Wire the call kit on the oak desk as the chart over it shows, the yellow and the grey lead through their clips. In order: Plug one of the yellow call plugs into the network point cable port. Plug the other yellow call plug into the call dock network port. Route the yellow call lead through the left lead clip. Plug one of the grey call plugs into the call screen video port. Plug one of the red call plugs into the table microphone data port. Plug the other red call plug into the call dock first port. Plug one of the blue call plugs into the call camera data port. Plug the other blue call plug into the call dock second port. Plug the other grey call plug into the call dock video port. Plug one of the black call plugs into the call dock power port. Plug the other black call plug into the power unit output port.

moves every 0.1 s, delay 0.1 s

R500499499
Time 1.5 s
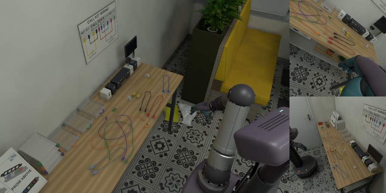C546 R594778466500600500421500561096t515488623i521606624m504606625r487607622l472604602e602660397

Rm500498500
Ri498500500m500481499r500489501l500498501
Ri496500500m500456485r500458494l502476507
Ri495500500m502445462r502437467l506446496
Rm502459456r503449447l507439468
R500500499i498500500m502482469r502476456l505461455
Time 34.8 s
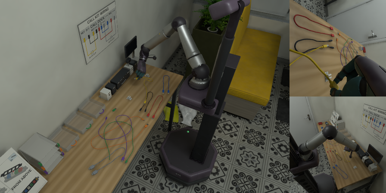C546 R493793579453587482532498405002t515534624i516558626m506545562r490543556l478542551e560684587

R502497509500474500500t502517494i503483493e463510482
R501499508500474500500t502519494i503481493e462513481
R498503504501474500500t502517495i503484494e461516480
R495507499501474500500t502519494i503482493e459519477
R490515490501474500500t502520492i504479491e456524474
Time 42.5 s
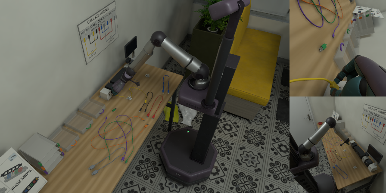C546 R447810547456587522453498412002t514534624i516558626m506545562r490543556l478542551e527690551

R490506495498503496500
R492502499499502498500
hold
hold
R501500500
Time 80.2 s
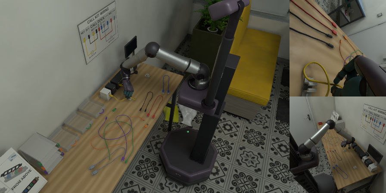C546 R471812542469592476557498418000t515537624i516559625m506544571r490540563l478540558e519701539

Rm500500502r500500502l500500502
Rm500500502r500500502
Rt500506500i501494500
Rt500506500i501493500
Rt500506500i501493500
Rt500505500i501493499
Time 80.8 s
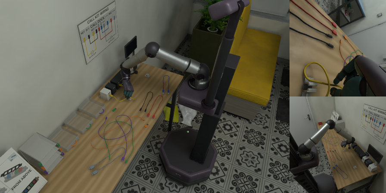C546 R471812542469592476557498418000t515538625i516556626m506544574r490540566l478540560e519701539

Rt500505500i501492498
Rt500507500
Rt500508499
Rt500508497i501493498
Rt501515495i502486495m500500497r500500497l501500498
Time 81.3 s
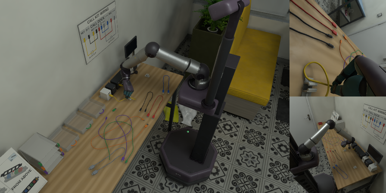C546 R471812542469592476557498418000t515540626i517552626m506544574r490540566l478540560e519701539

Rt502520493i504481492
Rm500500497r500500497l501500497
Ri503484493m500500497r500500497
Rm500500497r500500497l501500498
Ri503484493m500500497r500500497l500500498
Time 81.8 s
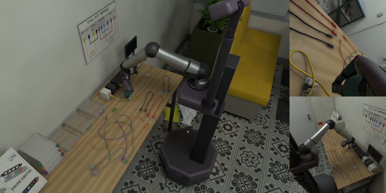C546 R471812542469592476557498418000t512542625i517550625m506544569r490540561l479540556e519701539

Rt503504498i500499499m500500497l500500498
R501501503499499502500m500500501r500501500l500501500
R500504506497497504500t503510496i501492497r500501501l500500501
R501507509496495506500t503514495i502488496m500501499r499501499l500501499
R502511510497494505500t502507498i501494498m500500497r499501497l500500498
R503510508t502506498i501496498m500500498r500501498l500501498
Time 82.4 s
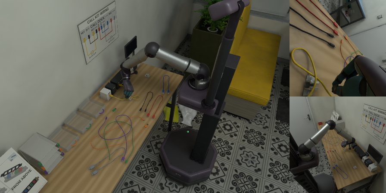C546 R471813544466590472559498420000t513542625i517551625m506544567r490541560l479540554e518703542

R502507505500497501500t502505498i501496499m500500501r500501500l501500500
Rr500500501
Rr500500501l500499501
Rr500500501
Rr500500501l500500501
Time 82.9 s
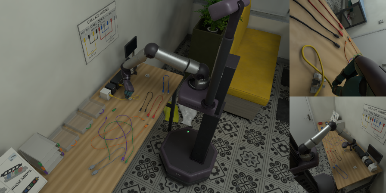C546 R471815545466589471562498422000t513540624i517551625m506544568r490541560l478540555e517705543

Rt502505498i501497499
hold
Rt502505498i501498499m500500501
Rt502503499i500501500m500499502r500499501l500500501
Rt501503499m500499503r500499502l501499502
Rm500500503r500499503l501499502
Rl500499502
Rm500500502r500500502
Rl500500501
hold
hold
hold
hold
Ri500502500
hold
hold
hold
hold
hold
hold
Ri500503500
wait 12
Rt501503498
hold
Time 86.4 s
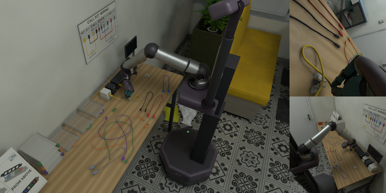C546 R471815545466589471562498422000t513539624i518549625m506543572r490540564l479539558e517705543

Rt501504498i500502500
Rt501506499i500501500m500500498r500500499l500500499
R501499500500502500500t501505499i501501500
R500499499500507499500t501499499i500507501m500500499
R499498498500512499500t501492500i500513502m500500503r500500502l501500502
R498498498500517498500t501489500i499520503
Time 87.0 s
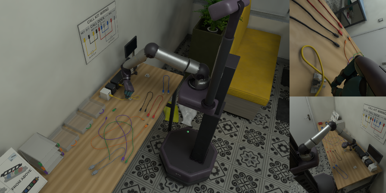C546 R471815545465590473558498418000t514537623i519552626m506543572r490540564l479539558e518704543

R498497497501520498500t500491501i498515501l500500502
R498497497501523497500t500496500i498509499r500500501l500500501
R497497497501523497500t501500500i498501497
R497497497501523497500
R497497497501523498500t500501500
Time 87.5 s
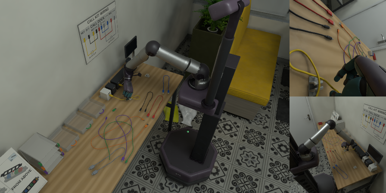C546 R469815544462591485532497405010t515529624i516564626m506543574r490540566l479539560e520699541

R497497497501523498500t500501500i499500500e506486498
R497497497501522498500
R498498498501519498500t500501500
R499498499500514498500
R500499499500508499500
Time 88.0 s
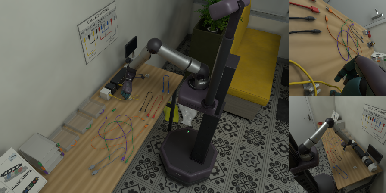C546 R468814544462593497504498400009t515530624i515564626m506543574r490540566l479539560e522694540

hold
R501499500
hold
hold
R505500502500496498500
R508501503501492495500t501504499i501496499m500500499r500500499l500500499
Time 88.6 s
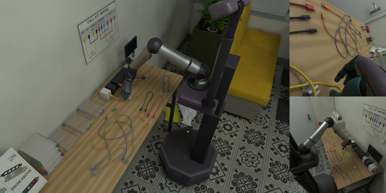C546 R468814543463593497502498400009t515530624i515564626m506543574r490540566l479539560e522694540

R512503504501489493500t500502500i500498500m500500501r499500500l501500500
R513504504501487492500t500502499i500497499m499500500l500500499
R511506503501489493500t501506499i501493498m500500498r500500498l500500498
R508508502500492495500t500499500i499500500m500501500r501500500l500500501
R505510501500495497500t500503499i500497499m500500499r500500499l500500499
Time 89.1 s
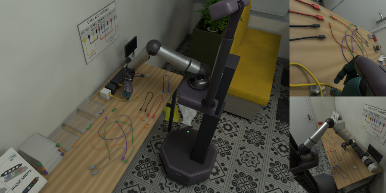C546 R472816544472596494516498401000t516536623i516558624m506544573r490540565l479539558e520698539

R503510501t501507498i501493498m500500497r500500497l501501498
R502507501t500498501i500502501m500500501r500500501l500500501
Rt500501500i500499500m500500501r500500501l501500500
Rt501504499i501495498m500500498r500501498l500500498
Rt501506498i501491497m500500497r500500497l501500497
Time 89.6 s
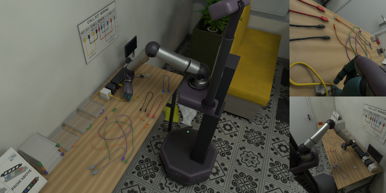C546 R472819544474596493518498402000t516539622i517555624m506544572r490540564l479539558e519700539

Rm500500497r500500497
Rt500502500i500497500m500500497r500500497l501501498
R501498500m500500498r500500498l500500498
R501494500t500499501i500501500m500500499r499500500l500500499
R500490500t500495501i499506501m500499503r500500502l500500502
R497491499t500491502i499509502m500500506r500498503l500500502
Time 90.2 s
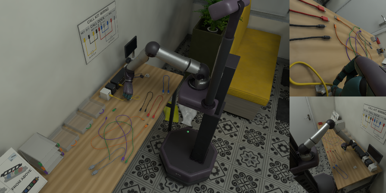C546 R472818545473596493518498402000t516539623i517554624m506544568r490540560l479540554e519699539

R494497499r500499503
R494503499m500500502r500500502l500500502
R497507499m500500501r500500502
R500506500r500500502l500500502
R501503500500500501500r500501502l500500502
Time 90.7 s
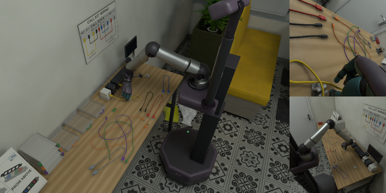C546 R470818544474596493518498402007t516531624i516562626m506543574r490539565l479540558e518701539

hold
hold
hold
Rt499505500i500494500
hold
Rt500505500i501493500
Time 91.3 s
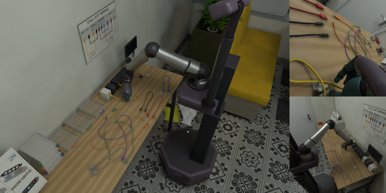C546 R470819544473596493518498402004t515533624i516560626m506543574r490540566l478540559e518701539

Rt500505500i501493500
Rt500505500i501494499
Rt500505500
Rt500506500i501494499
Rt500507500
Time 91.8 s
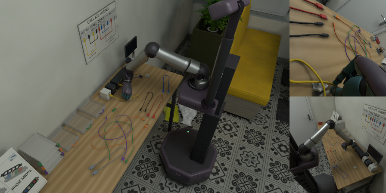C546 R470819544473596493518498402000t515539625i516553626m506543574r490540566l478540559e518701539

Rt500507499
Rt500505498i500496499
Rt500510496i501489497m500500499r500500498l501500499
Rt501516494i502484494m500500497r500500497l501500497
Rt502518493i503483493
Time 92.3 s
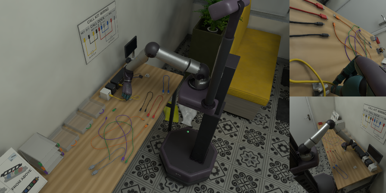C546 R470819544473596493518498402000t515541625i516553626m506544574r490540565l479540559e518701539

Rm500500497r500500497
Rm500500497r500500497l500500498
Rm500500497l500500498
Rm500500497r500500497l500500498
Rm500500497r500500497l500501498
Rm500500497l500501498
R501499500500500501500m500500497r500501498l500501498
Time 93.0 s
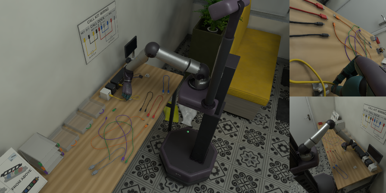C546 R470819544473596493518498402000t515541625i516553626m506544567r491540559l479540554e518701539

R502494501499498505500m500500497l500501498
R503490501498495509500m500501498r499501498
R504487502497490511500m500501498r499501499
R504488503497486510500
R503493504498481507500r500502499
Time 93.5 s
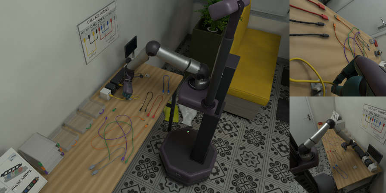C546 R471816544465593489524498403000t515541625i516553626m506545563r490541557l478542551e520698541

R503497504499478504500
R502500505499476502500
R503501505500476500500
R502500504500479500500
R502500503500483500500
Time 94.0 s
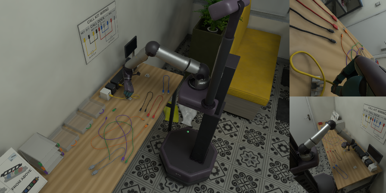C546 R471815545466591477552498415000t515541625i516553626m506545563r490543556l478542551e518703542

R502500502500489500500
hold
hold
hold
hold
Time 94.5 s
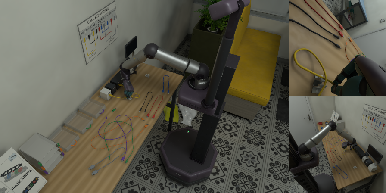C546 R471816546469591473562498422000t515541625i516553626m506545563r490543556l478542551e517705542

R500499501500495500500
R499498502500489500500
R498498503500483500500
R498498503500480500500
R498499503500478500500
R498498503500477500500
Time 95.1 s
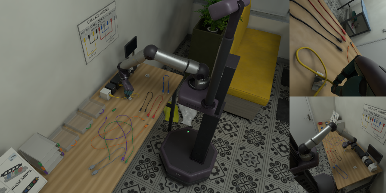C546 R471815546474591469575498434000t515541625i516553626m506545563r490543556l478542551e516710542

R497499503500476500500
R497498503500477500500
R497499503500477500500
R497498503500478500500
R499499502500482500500
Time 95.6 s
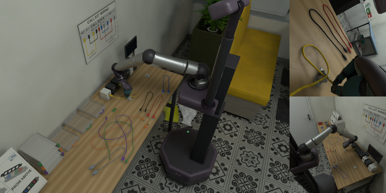C546 R470815547486591462592498460000t515541625i516553626m506545563r490543556l478542551e513717540

R500499500500488500500
R503501498500499501500
R505501496500509500500
R507502495500514500500
R506501496500514500500
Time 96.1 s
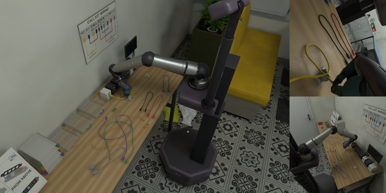C546 R470815547488591461594498467000t515541625i516553626m506545563r490543556l478542551e513717539

R505501497
R503500498500505500500
hold
R502499500
hold
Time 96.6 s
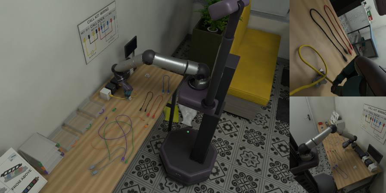C546 R471816546485591463590498457000t515541625i516553626m506545563r490543556l478542551e514715539

hold
R501502500500501501500
R501505500
R501508500500502501500
R501509500500502500500
R500509499500502500500
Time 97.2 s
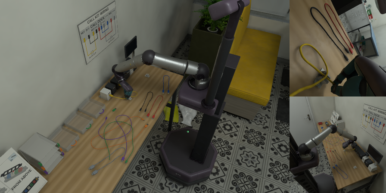C546 R471818546483591463590498456000t515541625i516553626m506545563r490543556l478542551e513716539

R500508499500502500500
hold
R501503500
hold
hold
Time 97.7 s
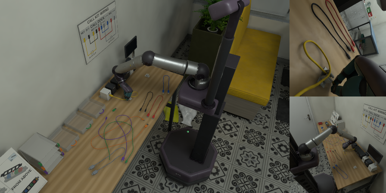C546 R470820545483591463589498454000t515541625i516553626m506545563r490543556l478542551e513718540

hold
R501500500500505500500e502497505
R501500500501510499500
R500500499501515499500
R499500499502518498500
R499501498502520498500
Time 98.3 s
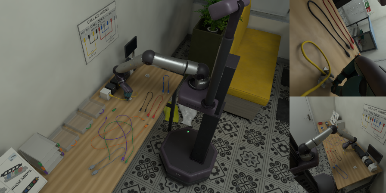C546 R470821545480592466584498445000t515541625i516553626m506545563r490543556l478542551e514716541

R499501498502521498500
R499501499502522499500
R499501499502521499500
R499500499502518499500
R499500499501514499500
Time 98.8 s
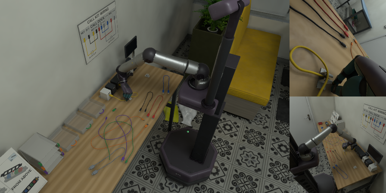C546 R469821545474593475565498424000t515541625i517553626m506545563r490543556l478542551e515712541

R500500499501509499500
Rt501513496i502488496
Rt501509497i502491497
Rt501510497m500500501r500500501
Rt501512496i502489496
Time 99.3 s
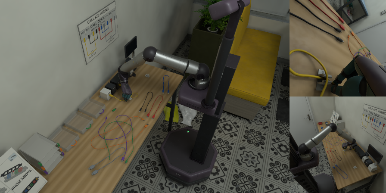C546 R468821544473594479557498418000t515540625i517553626m506545563r490543556l478542551e515710541

Rt501513495i502487495
Rt501514495r500500499
Rt500507497i500493497m500500502r500499501l500499501
Rt499495499i498505499m500499507r500498504l501497503
Rt499487499i497515500m500499508r500499505l501497506
Rt500485500i498515500m500499508r500499504l501499507
Ri498514500
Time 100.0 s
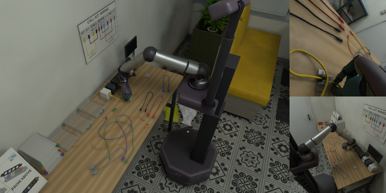C546 R468822545473594479557498418003t515534624i516560625m506544571r490541561l479538556e515711541

Rt500493500i499508499m500500502r500500502
Ri500502500m500500501r500500502l500500501
Ri500498500r500500502
Rt501498501r500500502
Rr500500502
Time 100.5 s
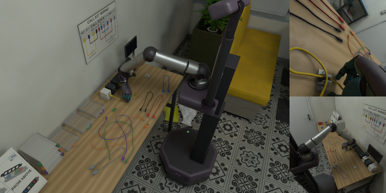C546 R468822545473594479557498418016t515525624i515569625m507543574r490541564l479539560e515711541

hold
Ri500499500
Rt501499500
hold
R501499500t501500500
R502495498
R504490496
R504481496
R503474498500501501500t500501500
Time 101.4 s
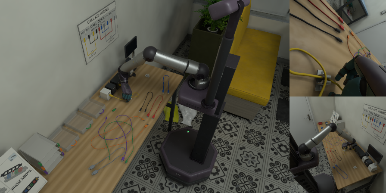C546 R469820544473594479557498418015t515525624i515568625m507543574r490541566l479539560e516708540

R503469498499506502500
R503467497499511503500
R503470496498517505500
R503473495498520506500
R503476494497523507500
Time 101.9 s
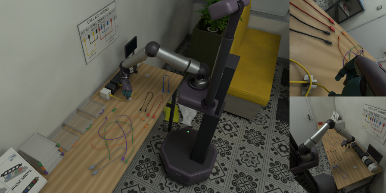C546 R469809543467593482546499411015t516526624i515568625m507543574r490541566l479539560e521696539

R503477494497523507500
R504477494497524507500
R504478494498523507500
R504480495498520506500
R503484496498516505500
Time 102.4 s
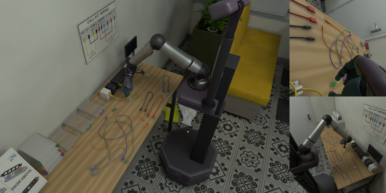C546 R469800540454588492516499401014t516526624i515568625m507543574r490541566l479539560e529683538

R502490498499511503500
hold
R502498500500502501500
hold
hold
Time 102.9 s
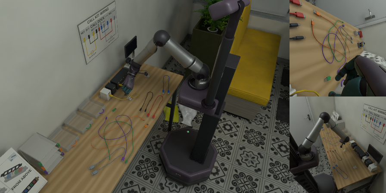C546 R470797540450587496504498400014t516526624i515568625m507543574r490541566l479539560e531680537

hold
hold
B499506500
B499516500
B498529500
B497540500
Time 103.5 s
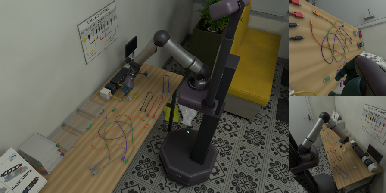C546 R468796537450586496505498400014t516526624i515568625m507543574r490541566l479539560e529680532

B496549500
B495557501
B495563501
B494566500
B494567500
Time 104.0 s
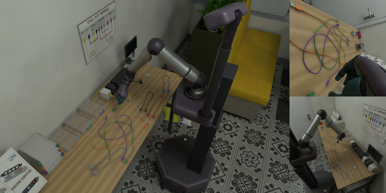C546 R457797510450586496505498400014t516526624i515568625m507543574r490541566l479539560e518680505

B494566500
B495563501
R501499501 B496557501
B496549501
B497540500
